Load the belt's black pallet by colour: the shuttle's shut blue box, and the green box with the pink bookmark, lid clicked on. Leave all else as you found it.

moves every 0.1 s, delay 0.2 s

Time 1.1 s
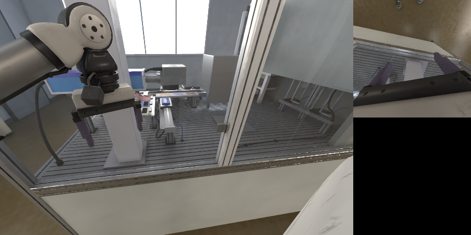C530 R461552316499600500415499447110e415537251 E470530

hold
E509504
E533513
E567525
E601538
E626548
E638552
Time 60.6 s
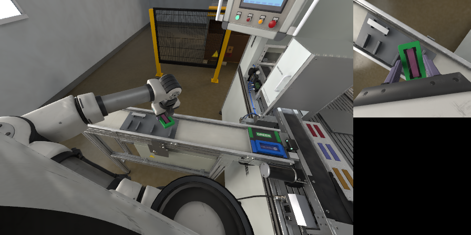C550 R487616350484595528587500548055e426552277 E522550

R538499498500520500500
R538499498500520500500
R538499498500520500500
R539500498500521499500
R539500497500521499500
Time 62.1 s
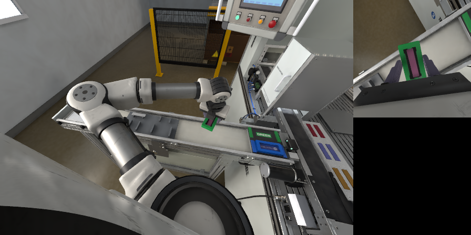C550 R546617346518595527583500445055e446556311 E522550

R537502495500521500500
R537502495500520500500
R538503494500520499500
R537503494500520499500
R537503494500520500500
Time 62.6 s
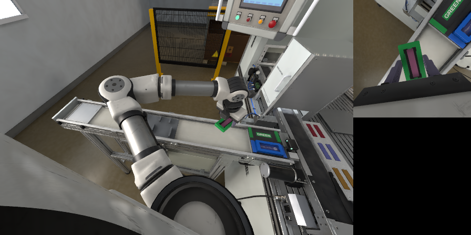C550 R565618344526595519558500419055e459559322 E522550

R537503494500520500500
R537505493500520500500
R536505493500520499500
R536506492500520499500
R536507492500520500500
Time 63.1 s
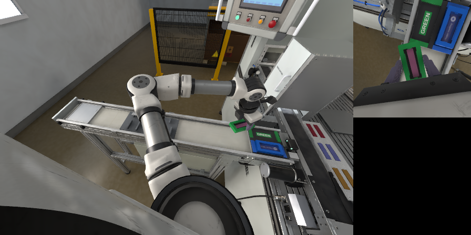C550 R584620340531595508526500403055e474563331 E522550

R535507491500520500500
R533507492501519500500
R529507492501517499500
R522505494500512499500
R515503496500508500500
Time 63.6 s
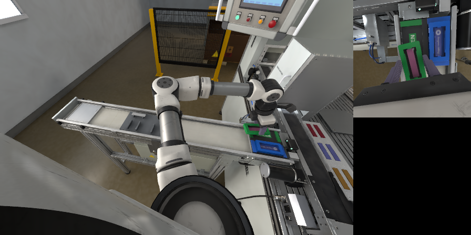C550 R602624336532595497490500400055e491568336 E522550

R507501498500504500500
R502501499
hold
hold
hold
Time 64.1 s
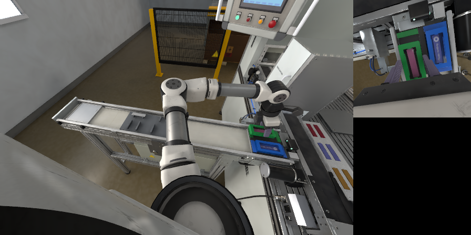C550 R607625335532595493480500402055e498570338 E522550

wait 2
R508502498
R515505496
R515508496500501500500
R509509498
R504508499
R502508500500500500510
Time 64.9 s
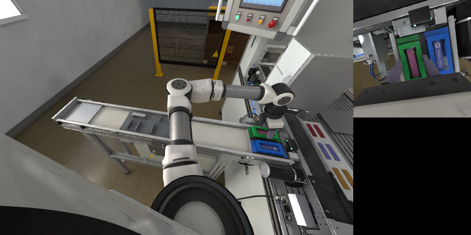C550 R612627333532595493480500402055e502571338 E522550

R501505500500500500508
R500502500
hold
hold
hold
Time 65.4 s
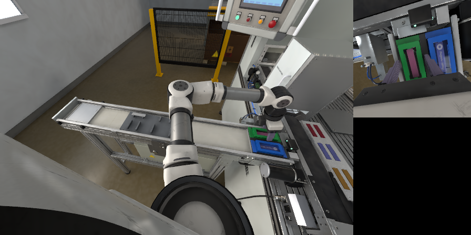C550 R613630333532595493479500402063e504572338 E522550

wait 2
R499493500
R497484500500500500540
R492474501500500500540
R487467503500500500540
R481463504500500500540
R477461504500500500540
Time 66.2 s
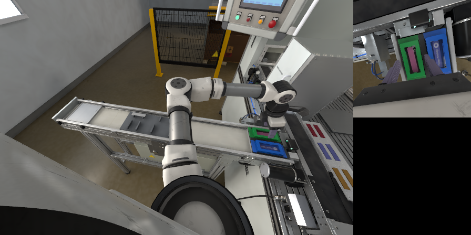C550 R611622334532595493480500402063e502569338 E522550

R476465504500500500529
R479470504
R485479503
R491486502
R496494501
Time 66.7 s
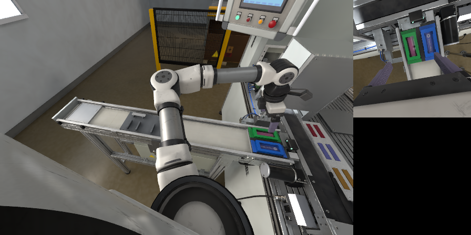C550 R601606336532594494480500402110e492561336 E522550

hold
R500500500
hold
hold
hold
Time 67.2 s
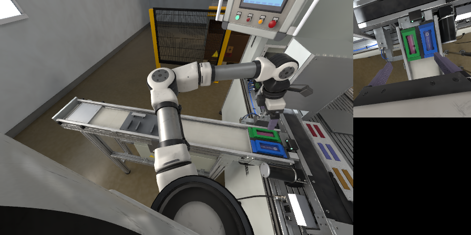C550 R598603336532595493480500402110e490559335 E522550

hold
hold
hold
hold
hold
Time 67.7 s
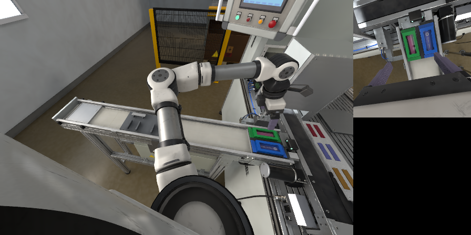C550 R598602336532595493480500402110e490559335 E522550

done
